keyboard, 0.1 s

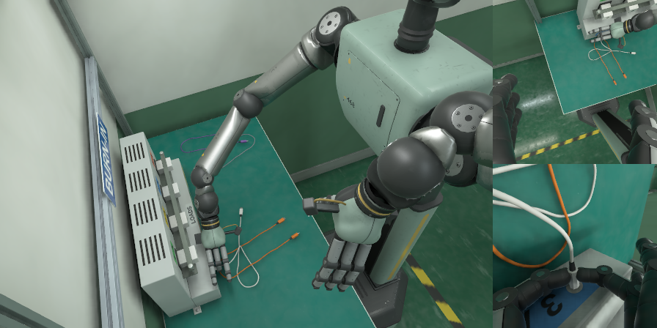R -194 1067 451, 9 74 -67, 25 -67 -70, 4, tips 0 -13 128, 23 78 145, 0 9 130, -23 78 145. L 88 564 282, -36 93 6, 3 -5 100, 126, tips 0 76 145, 23 -74 147, 0 -74 147, -23 -74 147. Base. Camera 1110, -7 76 64, 100 10 0

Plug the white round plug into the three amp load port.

R> a2 s1 x4
